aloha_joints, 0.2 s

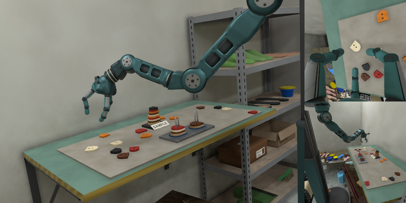R joints -30 39 75 21 -55 155, 613 362 154, 28 27 -92, -56 -73 -38, 66, tips 0 -42 153, 35 20 153, -36 21 153. Torso joints 773. Base. Camera -428 905 409, 77 -61 -20, -64 -76 -11
[-0.525, 0.684, 1.308, 0.370, -0.958, 2.698, 0.45, 0.000, -0.042, 0.153, 0.035, 0.020, 0.153, -0.036, 0.021, 0.153, 0.773, 0.000, 0.000, 0.000]

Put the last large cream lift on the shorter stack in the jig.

[-0.523, 0.774, 1.047, 0.594, -0.759, 2.501, 0.45, 0.000, -0.042, 0.152, 0.035, 0.020, 0.153, -0.036, 0.021, 0.153, 0.773, 0.000, 0.000, -0.001]
